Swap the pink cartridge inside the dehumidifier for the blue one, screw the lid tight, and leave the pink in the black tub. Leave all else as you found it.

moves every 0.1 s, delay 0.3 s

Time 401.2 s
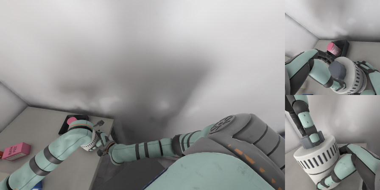C548 R433660304410542492491500600081t512492604i518586605m504585607e545626289 L429639304500600500585500447060t513498605i518425605m503425605e401604235

Lt500496500i500505500m500505500
Lt500496500i500505500m500505500
Lt500496500i500500501m500505500
Lt500501500i500499500m500505500
Lm500505500
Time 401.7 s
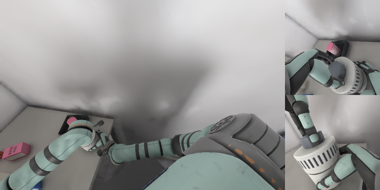C548 R433660304410542492491500600081t512492604i518586605m504585607e545626289 L429639304500600500584500447046t513492605i518434605m503433605e401604235

Lt500493500i500506499m500501500
Lt501484498i499511499m501503499
L501498499500502500500t501478496i499514497m501506498
L501499499500519500500
L501499499500540500500t501479496i500515497m500509498
L501499499500550500500
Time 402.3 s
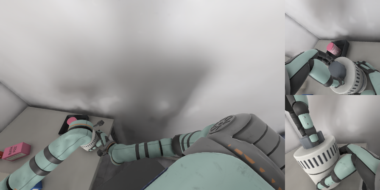C548 R433660304410542492491500600081t512492604i518586605m504585607e545626288 L429639304500600500584500446042t513490605i518436605m503436605e401604235

L501499498500553499500e464462481
L501499498500553499500i499515497
L502499498500553499500
L502499497500552499500
L502500497500551499500
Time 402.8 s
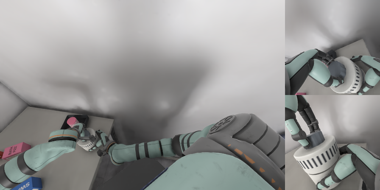C548 R433660304410542492491500600081t512492604i518586605m504585607e546626289 L429639304500600499531500405040t513488604i518436605m503437605e385589228

L501500497500548499500
L499499498499545500500
L499500499499546500500
L500500499500550499500
L501499498500553499500
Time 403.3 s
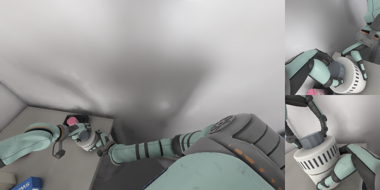C548 R433660304410542492491500600081t512491604i518586605m504585607e546626289 L430639303500600500439500421040t512488604i518436605m503436605e377569229

L500499498499553500500
L500499498499553500500
L500499498500552500500
L500500499500552501500e530496537
L500500499500552501500
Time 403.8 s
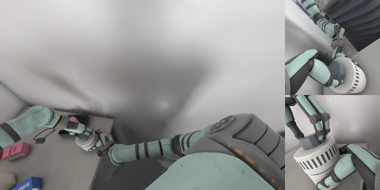C548 R433660304410542492491500600081t512491604i518586605m504585607e546626289 L430639303500600500400500502040t512488604i518436605m503437605e384573242

L499499499500552501500
L499499499500552501500
L499499499500551501500
L499499499500551501500
L499499500500540501500
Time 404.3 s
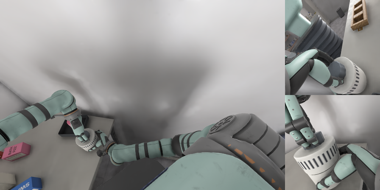C548 R433660304410542492491500600081t513491604i518586605m504585607e545626288 L429639303501600500448500585040t512489604i518436605m503437605e399572259

L500499499500519501500
L500499499
hold
hold
Lt501489499i500507499m501504499
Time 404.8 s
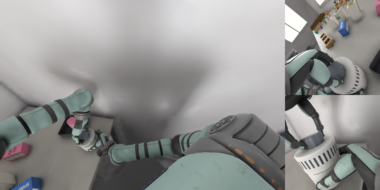C548 R432660304410542492491500600081t513491604i518586605m504585607e545626288 L429639303500600500521500598040t513489604i518436605m503437605e407572265

Lt501500500i500501500m500501500
Lt500501500i500499500m500499500
Lt500501500i500498500m500498500
Lt500501500i500498500m500497500
Lt500502500i500497500m500497500
Lt501507500i500491500m500490500
Lt501508500i500490500m500490500
Lt500504500m501492500
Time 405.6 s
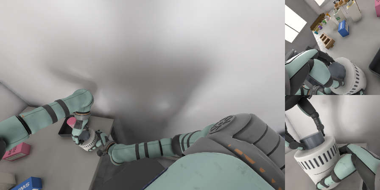C548 R433660304410542492491500600081t513491604i518586605m504585607e545626288 L429639303500600500521500598045t512492604i518435605m503435605e407572265

hold
L501499499500488500500t500499500
L501499498500467500500
L501499498501453500500
L501498499500449500500
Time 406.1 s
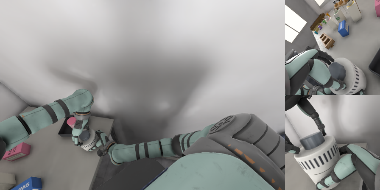C548 R433660304410542492491500600081t513492604i518586605m504585607e546626288 L429639303500600500521500598062t513498605i518424605m503425605e407572265

L500498499500448500500e477501481
L501498499500448500500
L501499498500448499500
L501499499500448499500e470503466
L501498500501448499500
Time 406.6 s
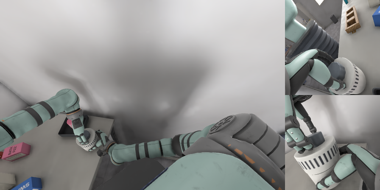C548 R433660304410542492491500600081t513492604i518586605m504585607e546626288 L429639303499600500443500582061t513498605i518424605m504424605e399572259

L501498500501448500500
L501498499500448500500
L501499499500448500500e482486472
L501499500501450500500
L502498500501455499500
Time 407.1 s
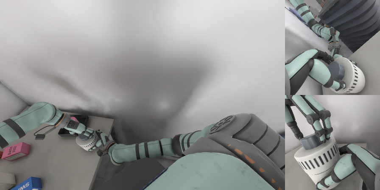C548 R433660304410542492491500600081t513492604i518586605m504585607e546626288 L430639303499600500400499497061t513498605i518424605m504424605e384572240

L504499499501458499500e495509484
L504499499500455499500e501540476
L501498500501450500500e508548480
L498497501501447501500
L499497502501447501500
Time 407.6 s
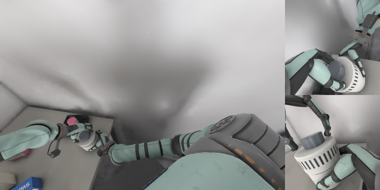C548 R433660304410542492491500600081t513492604i518586605m504585607e545626288 L430640303500600499441499419061t513498605i518424605m504424605e377568230

Rt499545499 L500498501501447501500
L500499501500447501500
L500499500500448501500
L500499499499452502500
L501498499499470502500e531523512
